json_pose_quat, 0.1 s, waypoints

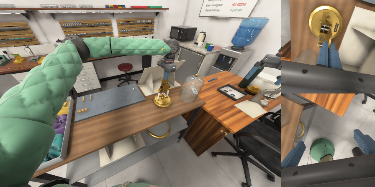R 617 -624 322, 1 0 -100, -40 -91 0, 110. L 749 -140 233, 0 0 -100, 88 47 0, 3. Base. Head 4 41. Camera 147 -1 603, 75 5 -66, 7 -100 -1
{"right": {"position": [0.617, -0.624, 0.322], "rotation": [0.001, -0.978, 0.206, -0.003], "gripper": 0.110}, "left": {"position": [0.749, -0.140, 0.233], "rotation": [0.001, 0.514, 0.858, -0.001], "gripper": 0.003}, "base": [0.000, 0.000, 0.000], "head": [0.068, 0.715]}

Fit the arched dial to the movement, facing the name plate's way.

{"right": {"position": [0.618, -0.624, 0.321], "rotation": [0.001, -0.979, 0.206, -0.002]}, "left": {"position": [0.748, -0.141, 0.230], "rotation": [-0.002, 0.517, 0.856, -0.001], "gripper": 0.000}, "head": [0.071, 0.710]}
